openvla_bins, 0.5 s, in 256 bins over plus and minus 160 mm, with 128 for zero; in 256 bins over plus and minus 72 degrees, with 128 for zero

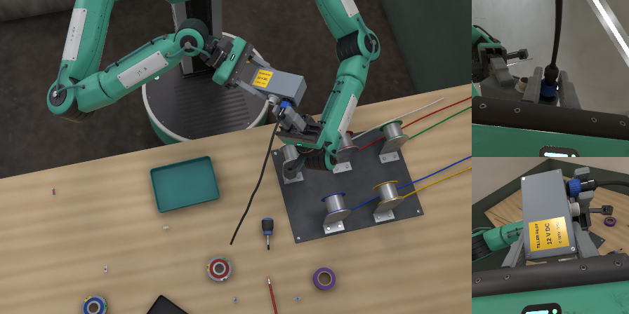R 74 -173 1243, 84 49 22, -42 86 -28, 60. L 109 -103 1195, -51 -49 -70, 75 15 -65, 24. Base. Camera 1519, 2 -36 -93

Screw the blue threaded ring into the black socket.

128 128 128 128 128 128 115 128 129 128 133 118 131 37 128 128 128
